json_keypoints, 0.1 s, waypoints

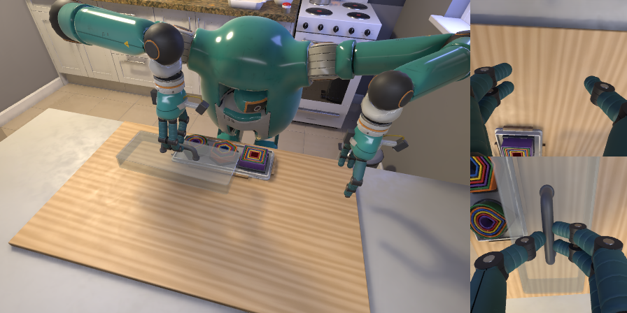R 455 -98 1006, 1 0 -100, 100 -5 1, 6, tips 0 -12 145, 12 12 146, -12 12 146. L 412 321 959, -1 0 -100, 100 -2 -1, 81, tips 0 50 146, 12 -49 147, -12 -48 147. Base. Camera 906 135 1424, -72 -14 -68, -23 97 4
{"right": {"points": [454.2, -98.0, 1126.1, 441.9, -97.5, 1006.1, 468.1, -98.7, 1006.2], "thumb": [0.0, -11.5, 144.7], "index": [11.5, 11.8, 146.1], "middle": [-11.5, 11.8, 145.9]}, "left": {"points": [413.4, 321.3, 1079.3, 463.0, 320.4, 958.9, 361.6, 322.0, 959.8], "thumb": [0.0, 50.1, 145.8], "index": [11.5, -48.5, 146.6], "middle": [-11.5, -48.5, 146.8]}, "base": [0.0, 0.0, 0.000]}

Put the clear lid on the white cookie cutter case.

{"right": {"points": [365.5, -27.5, 1122.1, 355.5, -27.0, 1002.1, 375.5, -27.3, 1002.1], "thumb": [0.0, 1.9, 138.7], "index": [11.5, 0.7, 142.0], "middle": [-11.5, 1.0, 142.0]}, "left": {"points": [412.8, 322.1, 1079.5, 463.1, 320.9, 959.3, 361.2, 321.7, 959.8], "thumb": [0.0, 49.9, 145.8], "index": [11.5, -48.4, 146.6], "middle": [-11.5, -48.2, 146.7]}, "base": [0.2, 0.2, 0.000]}
